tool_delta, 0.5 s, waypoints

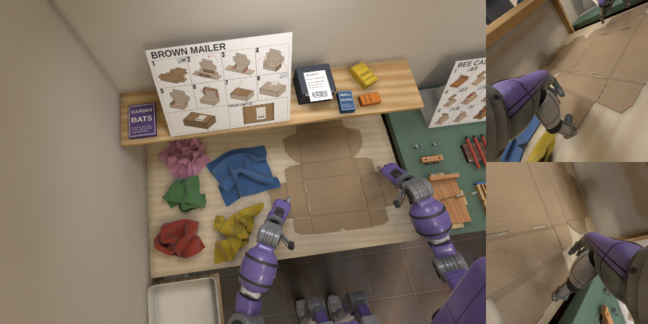R 596 1181 328, 36 93 10, -53 11 84, 61, tips 15 -5 124, 15 99 125, 6 44 74, -10 40 66. L 143 1165 180, 4 100 9, -42 10 -90, 27, tips 16 -18 106, 16 -77 108, 7 -43 74, -10 -40 66. Base. Camera 1216, -1 95 32, 100 1 0

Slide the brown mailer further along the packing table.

R490504499503497499499t500500500i500500500m500500500r500500500 L554484532507503525499t499500500i500500500m500500500r500500500 B500500500
